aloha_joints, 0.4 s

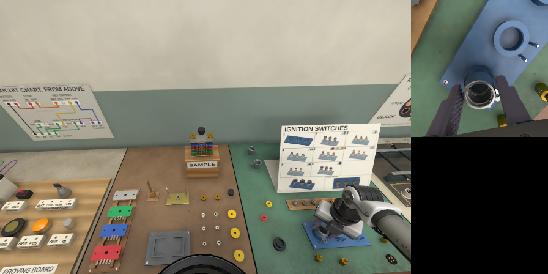R joints 113 97 -110 106 -89 69 -145, 460 -429 46, 0 0 -100, -68 -73 0, 41. Torso joints 686. Base. Camera 254 -4 685, 75 -4 -66, -5 -100 0
[1.967, 1.686, -1.916, 1.844, -1.551, 1.207, -2.535, 0.38, 0.686, 0.000, 0.000, 0.000]

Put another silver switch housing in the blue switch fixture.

[1.974, 1.707, -1.894, 1.856, -1.528, 1.221, -2.531, 0.45, 0.686, 0.000, 0.000, 0.000]
